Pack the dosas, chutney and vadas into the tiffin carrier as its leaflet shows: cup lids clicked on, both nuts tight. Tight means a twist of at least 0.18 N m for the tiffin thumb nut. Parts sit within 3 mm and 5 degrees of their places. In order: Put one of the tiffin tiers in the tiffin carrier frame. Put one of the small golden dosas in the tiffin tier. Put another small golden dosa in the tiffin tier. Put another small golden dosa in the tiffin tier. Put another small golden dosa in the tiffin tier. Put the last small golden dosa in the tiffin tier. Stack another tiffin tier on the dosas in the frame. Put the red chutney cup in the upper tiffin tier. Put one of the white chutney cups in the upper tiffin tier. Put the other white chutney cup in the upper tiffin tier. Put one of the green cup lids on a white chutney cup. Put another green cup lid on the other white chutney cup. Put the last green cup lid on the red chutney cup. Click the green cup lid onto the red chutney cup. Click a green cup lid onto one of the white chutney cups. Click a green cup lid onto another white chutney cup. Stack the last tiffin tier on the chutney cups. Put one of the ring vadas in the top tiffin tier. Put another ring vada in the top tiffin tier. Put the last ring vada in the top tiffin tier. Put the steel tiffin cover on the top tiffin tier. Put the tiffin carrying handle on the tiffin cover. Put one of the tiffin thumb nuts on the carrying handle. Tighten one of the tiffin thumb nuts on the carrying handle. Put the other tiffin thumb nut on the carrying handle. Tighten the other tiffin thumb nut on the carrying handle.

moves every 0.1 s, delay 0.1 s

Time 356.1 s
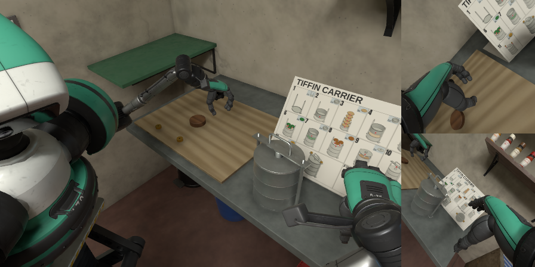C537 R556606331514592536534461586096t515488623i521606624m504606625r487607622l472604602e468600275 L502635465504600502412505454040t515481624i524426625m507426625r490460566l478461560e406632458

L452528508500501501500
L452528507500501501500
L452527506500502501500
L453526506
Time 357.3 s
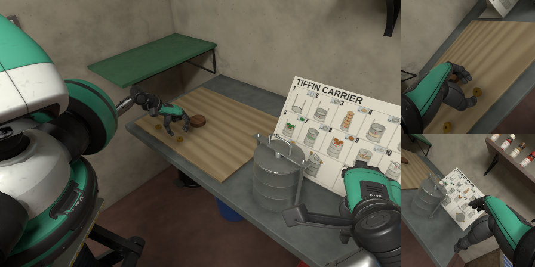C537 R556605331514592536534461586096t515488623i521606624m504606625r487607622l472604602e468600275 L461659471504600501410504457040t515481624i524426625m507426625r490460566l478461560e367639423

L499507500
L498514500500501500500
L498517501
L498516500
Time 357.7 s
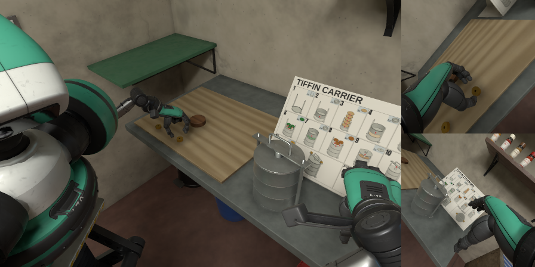C537 R556605331514592536534461586096t515488623i521606624m504606625r487607622l472604602e468600275 L461662471504600501409504458040t515481624i524426625m507426625r490460566l478461560e367640421

L499515500
L500512500
L500507500
hold
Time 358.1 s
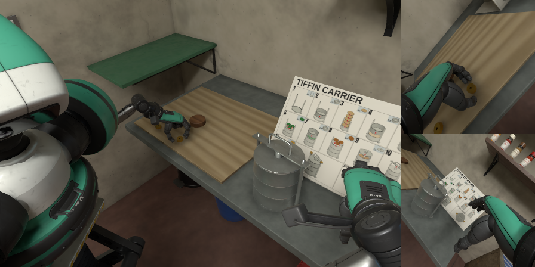C537 R556605331514592536534461586096t515488623i521606624m504606625r487607622l472604602e468600275 L460668471504600501409504458040t515481624i524426625m507426625r490460566l478461560e367640419

hold
Lt500497500i500502500m500503500
Lt500492500i500508500m500508500
Lt500488500i500511500m500512500
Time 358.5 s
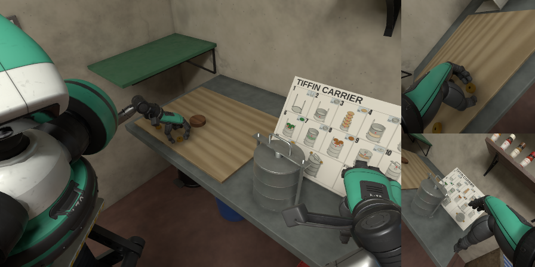C537 R556605331514592536534461586096t515488623i521606624m504606625r487607622l472604602e468600275 L460668471504600501409504458037t515479624i524427625m507428625r490460566l478461560e367640419

Lt500492500i500507500m500507500
Lt501491498i499504499m499504498r500500499l501500499
Lt502478492i498510496m499509495r500500497l501500497
Lt504466484i497517493m499516492
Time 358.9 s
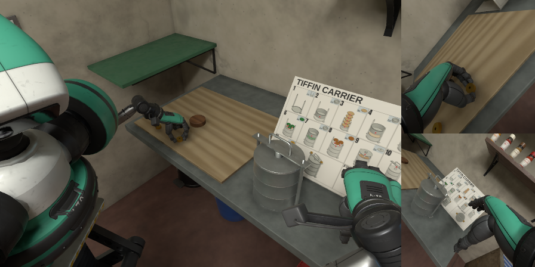C537 R556605331514592536534461586096t515488623i521606624m504606625r487607622l472604602e468600275 L460668471504600501409504458021t515471624i524435625m506436625r490460566l479461559e367640419

Lt504466484i498519493r500500497l501500497
L500498500i497521493m499517493r500500497l501500497
L500491500t504467485r500500497
L502482500t504468485m500516493r500500497l500500498
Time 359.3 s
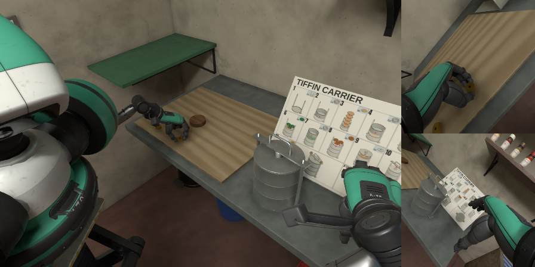C537 R556605331514592536534461586096t515488623i521606624m504606625r487607622l472604602e468600275 L460668471504600501409504458016t515467623i524434625m505439623r490460561l480461555e367640419

L514473500500498500500t504472488i497523491m501507497r500500497l500500498
L528468501500495500500t503477490i498519493m501502499l500500498
L540467502500493500500t502480492i498517494m501500500r499499498l500499498
L546470502500492501500t502483493i498515495m501500500
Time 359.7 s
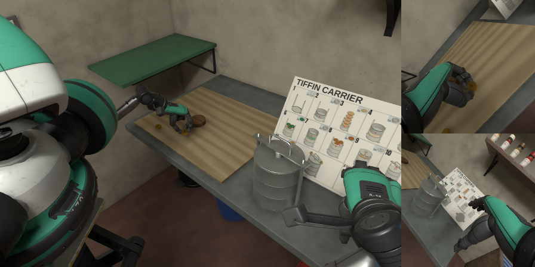C537 R556605331514592536534461586096t515488623i521606624m504606625r487607622l472604602e468600275 L468657472504600502411504454013t514466623i524433626m505443622r491460558l479461553e371641426

L549471501500492501500t503484495i497516495r500499499
L550471501501492500500t503486495i497518494m500501500r500499499l500499499
L549471500501491499500
L548471498500491500500m500500501r500499499l500499499
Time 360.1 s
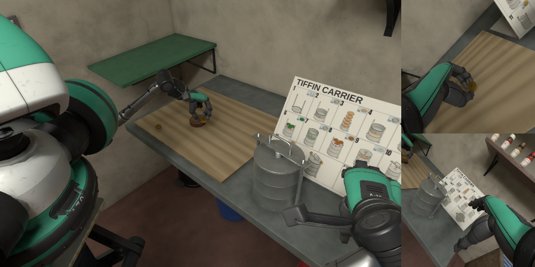C537 R556605331514592536534461586096t515488623i521606624m504606625r487607622l472604602e468600275 L488645472503600502417503444014t514466623i525433625m506442623r490459557l479459552e390640445

L546470490500490500500t503484494m500501500r500499499e552475533
L543468481500489500500t503482494i496518494m500502500e550470529
L536468471501487499500e548467524
L530470463500486499500e547463521
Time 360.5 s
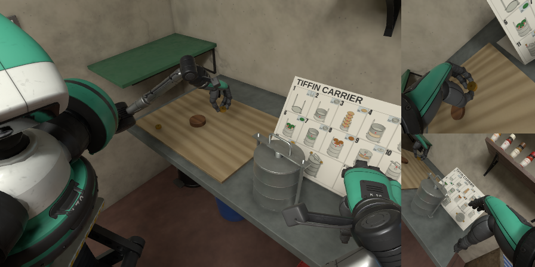C537 R556605331514592536534461586096t515488623i521606624m504606625r487607622l472604602e468599275 L506633467502600502426503432014t514466623i526433625m506442623r490458556l478459551e412631459

L525472459500486499500t504483494r499499500e543452520
L522474459500487500500t504484494m500501499e540440518
L516479468500489500500t504485495m501500500e530442513
L510486479499492500500
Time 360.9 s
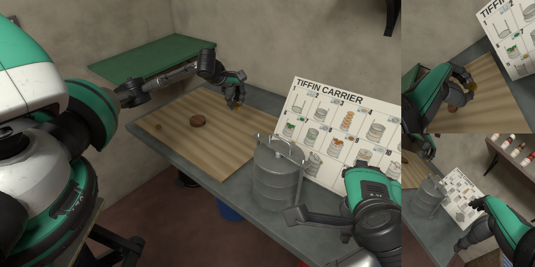C537 R556605331514592536534461586096t515488623i521606624m504606625r487607622l472604602e468599275 L517622451502600504441504419014t514466623i525433625m506442623r490457556l478459551e430611467

L507490484498495499500e515470501
L507491487498496499500e516489496
L507491485499496500500e522505491
L508491483499496500500e524501490
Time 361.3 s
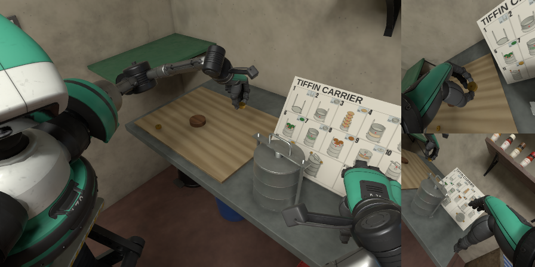C537 R556605331514592536533461586096t515488623i521606624m504606625r487607622l472604602e468599275 L519618446502600503448504415014t514467623i525433625m506442623r490457556l478459551e437598469

L509491483500496500500i496517494m500499500e519488494
L508491486500496499500t504485495e514478496
L506491486500496499500m500499501e511476497
L505492487499496500500t504484494i497518494e511476496
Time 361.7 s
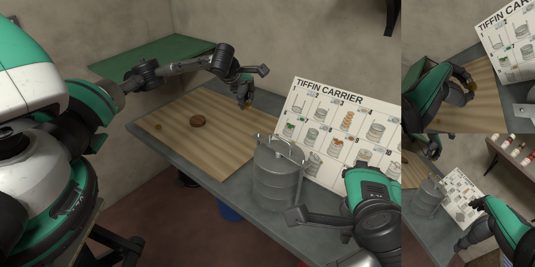C537 R556605331514592536534461586096t515488623i521606624m504606625r487607622l472604602e468599275 L523615439502600503454504411015t515467623i524433625m506441623r490457556l478459551e446595466

L506492487499496500500t504483493e511476495
L507492487500496500500m500501500e513478493
L507491487500496500500i496519493m500501499e513478492
L512491477500494500500t504481493m500502499e521472485
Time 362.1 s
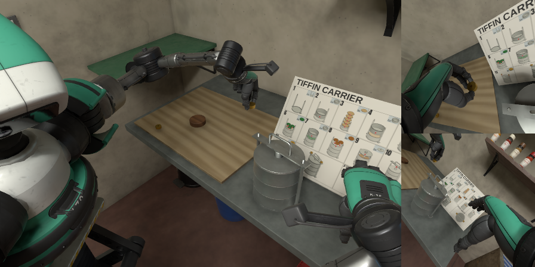C537 R556606331514592536534461586096t515488623i521606624m504606625r487607622l472604602e468599275 L525612434502600503459504409015t515467623i525433625m506441624r490457556l478459551e451585463

Re499498501 L519488463500491500500i497520493e532462472
L524489453501490500500t504478492i498521493e538463461
L525495450501491500500e538471455
L526500449500492500500t504479492e535478452
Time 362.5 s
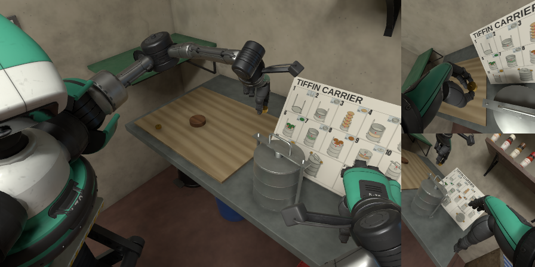C537 R556606331514592536534461586096t515488623i521606624m504606625r487607622l472604602e468600276 L533608419501600504470504405014t514467623i525434625m506441624r490457556l478459551e462572453

L526500449500492499500t505481493e532478446
L525502450500492499500t505482494i496519493m500501500e526477442
L525501450500492499500e522480437
L525500453500493499500t505484494m500499500e518487437
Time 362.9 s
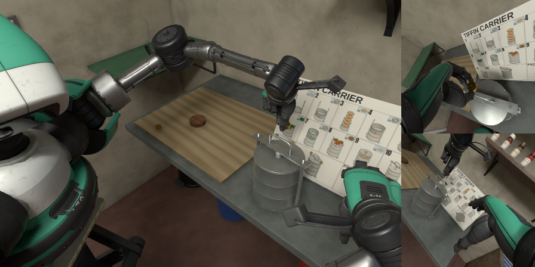C537 R556606331514592536534461586096t515488623i521606624m504606625r487607622l472604602e468600276 L544609398500600504482504402015t514467623i525434625m506441624r490457556l478459551e476563431

L522503457500493499500i496518493e514497441
L516510469499495499500t505484495i496518494
L509517482t505482494
L503521494t505479492i497519493m500502500
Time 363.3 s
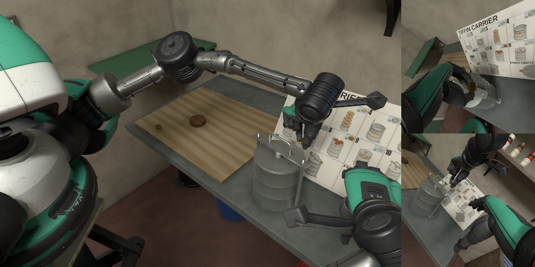C537 R556606331514592536534461586096t515488623i521606624m504606625r487607622l472604602e468599276 L553611382500600504491504401016t515468623i524434625m506440624r490457556l478459551e482561408

L501519500500500500500
L500512501t505480493
Lm500501500
Lt504481493
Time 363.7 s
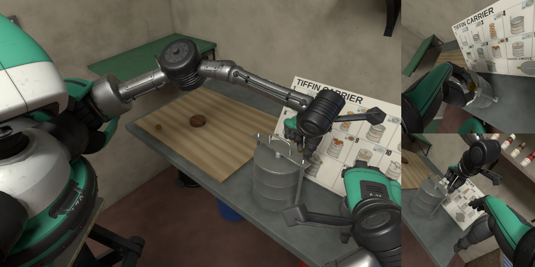C537 R556606331514592536534461586096t515488623i521606624m504606625r487607622l472604602e468600276 L553618382500600504491504401015t515467623i524434625m506441624r490457556l478459551e483565406

hold
Lt504483494i497518493m501500500
L498501500
L495502500i497518494m500499500
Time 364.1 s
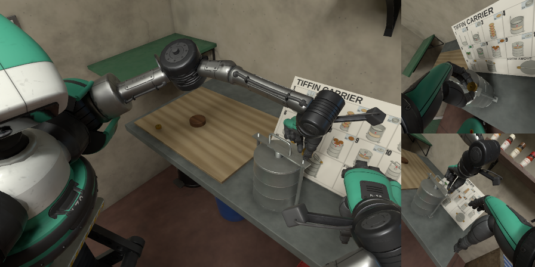C537 R556605331514592536534461586096t515488623i521606624m504606625r487607622l472604602e468600276 L553618382500600504491504401016t515468623i524434625m506441624r490457556l478459551e484565407

L494503500
L496504500
Lt504482493i497519493m500501500
hold
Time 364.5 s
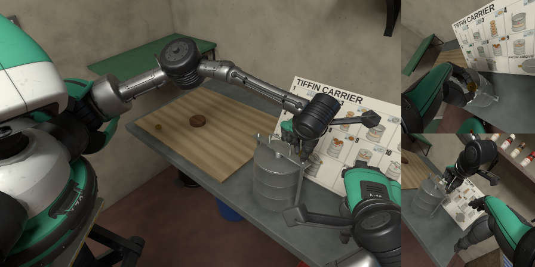C537 R556605331514592536534461586096t515488623i521606624m504606625r487607622l472604602e468600276 L552620382501600504491504401016t515467623i524434625m506440624r490457556l478459551e483565408

L500500500t504480493i497520493
Lm500502499
hold
L500501500m500501500
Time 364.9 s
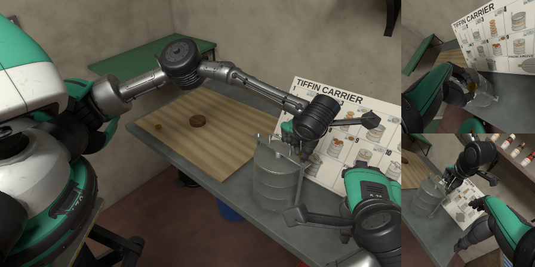C537 R556606331514592536534461586096t515488623i521606624m504606625r487607622l472604602e468600276 L552620382500600504491504401015t514467623i524434625m506441624r490457556l478459551e483565408

L500503500
L500505500
L499505500t505481493
L499503500
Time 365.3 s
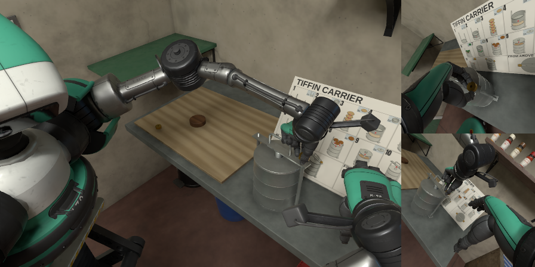C537 R556606331514592536534461586096t515488623i521606624m504606625r487607622l472604602e468600276 L552622382501600504491504401015t514467623i523434625m506441624r490457556l478459551e484566408

Lt505482494i497519493m501500500
hold
hold
L500502500
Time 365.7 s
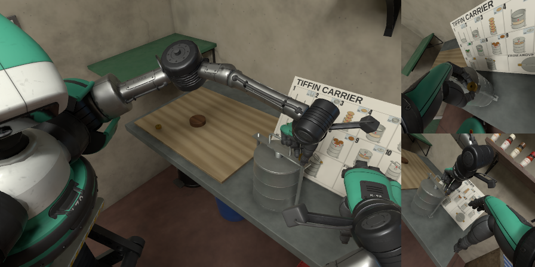C537 R556605331514592536534461586096t515488623i521606624m504606625r487607622l472604602e468600276 L552622382501600504491504401016t515468623i523434625m506441624r490457556l478459551e484566408

L500504500
L500504500t502482493i498518493m500499500
L499502500500501500500
L500501501500507500500
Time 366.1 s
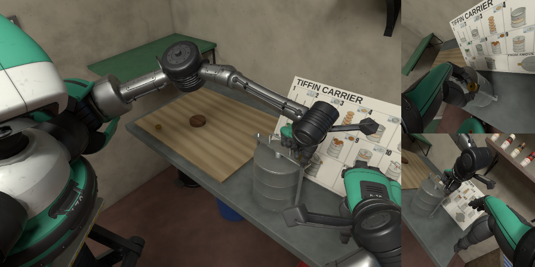C537 R556605331514592536534461586096t515488623i521606624m504606625r487607622l472604602e468600276 L552623382501600504491504401016t515468623i523434625m506441624r490457556l478459551e484567408

L500501501500515500500t503478492i498520493m500502500e496491512
L500501501500519500500t504476491i498522492m500503499
L499501501500520500500t504474490i498524492m500505499
L500501501500520500500
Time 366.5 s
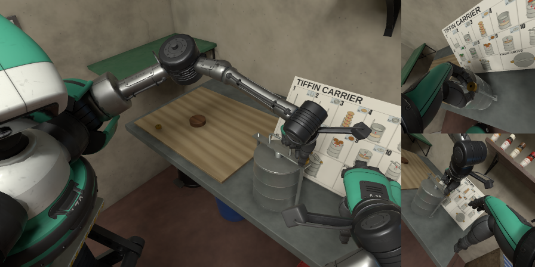C537 R556605331514592536534461586096t515488623i521606624m504606625r487607622l472604602e468600276 L552623382502600504471504404015t514467623i523434625m506441624r490457556l478459551e482564413

L500501501500520501500t504476491m500504499
L500501501500520501500t505478492i496520493m500503499
L500501500500520500500t505482494i496518494m500501500
L500501500500521500500t505485495i497516495m500499500
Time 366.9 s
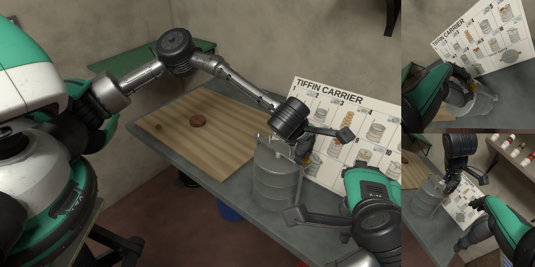C537 R556605331514592536534461586096t515488623i521606624m504606625r487607622l472604602e468600276 L552623382502600503445504416015t513467623i524434625m506441625r490457556l478459551e480563421

L500501500500521500500t504486496i498514495
L500501500500520501500t504488497i498514496e492499518
L500501500500520501500
L500502500499520500500t504486496i497517495m500501500
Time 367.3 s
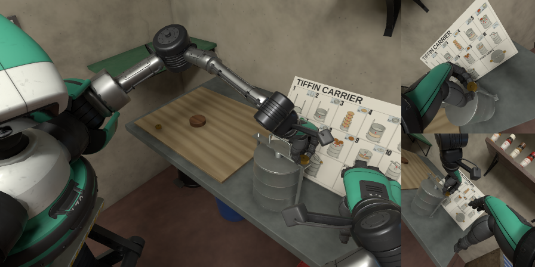C537 R556605331514592536534461586096t515488623i521606624m504606625r487607622l472604602e468600276 L552623383503600503424504435016t515468624i524434626m506440625r490457556l478459551e477562429

L500501500499519500500
L500501499500512500500
L500502499500505500500t503487496i498516495
hold
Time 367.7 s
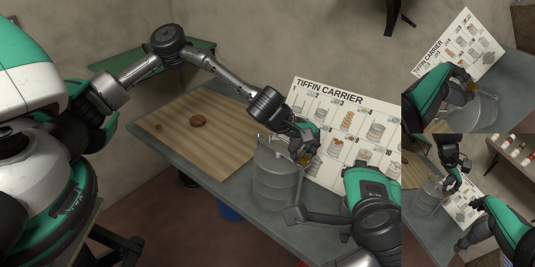C537 R556605331514592536534461586096t515488623i521606624m504606625r487607622l472604602e468600276 L552623383504600502412504453016t515467624i523433626m506440625r490457556l478459551e474563435

hold
L500501500500508501500
L500501502500517501500e492502514
L500501503500521501500t502488496
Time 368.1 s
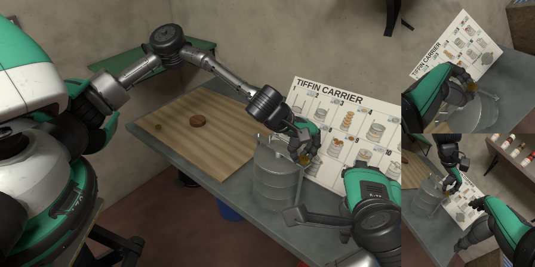C537 R556605331514592536534461586096t515488623i521606624m504606625r487607622l472604602e468600276 L552623383504600502409504459016t515467624i524433626m506440625r490457556l478459551e473564436

L500502502500521500500
L501502501500521500500
L501501501499521500500t501487496i498517494m500499500
L500501502499521501500t501485495i498518494m501500500
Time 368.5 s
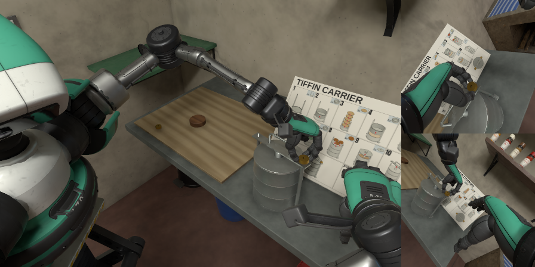C537 R556605331514592536534461586096t515488623i521606624m504606625r487607622l472604602e468600275 L553623384504600501401504488016t515468624i524434626m506441625r490457556l478459551e469565443

L500501502500519501500t501484495m500501500e493504510
L500501501500513500500t502484495
hold
hold
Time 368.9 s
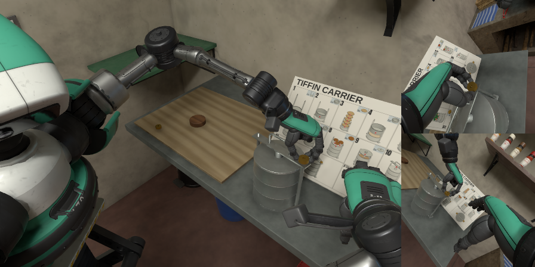C537 R556606331514592536534461586096t515488623i521606624m504606625r487607622l472604602e468600275 L553623384504600500401504510016t514467623i525434626m506440625r490457556l478459551e467567447

Lt503486495i497516495
Lt502489497i498512497
Lt501496499i499504499m500501500
L499500501500499501500t500501500i500499500m500499500
L500500498500497501500t500501500m500498500
L501501495500492500500t500502500i500499500m500498500
L500501495500480500500t500503500i500499500m500497500
